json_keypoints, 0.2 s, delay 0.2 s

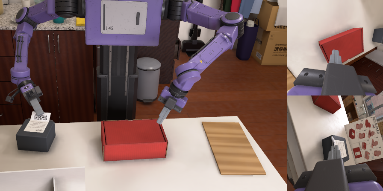R 361 -349 94, 77 46 -44, 54 -10 84, 0. L 531 119 170, 1 -38 -93, -42 -84 34, 0. Base. Camera 1526 -124 873, -85 15 -51, 13 99 7
{"right": {"points": [268.4, -404.4, 146.8, 355.2, -348.1, 85.0, 366.2, -350.1, 102.1]}, "left": {"points": [529.5, 164.7, 281.5, 526.9, 111.0, 173.8, 535.3, 127.8, 167.0]}, "base": [0.0, 0.0, 0.000]}

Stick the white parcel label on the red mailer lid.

{"right": {"points": [261.4, -371.8, 214.0, 345.4, -314.1, 149.9, 356.8, -316.0, 166.2]}, "left": {"points": [529.4, 164.1, 282.3, 526.9, 110.4, 174.5, 535.3, 127.3, 167.8]}, "base": [0.1, 0.0, -0.001]}
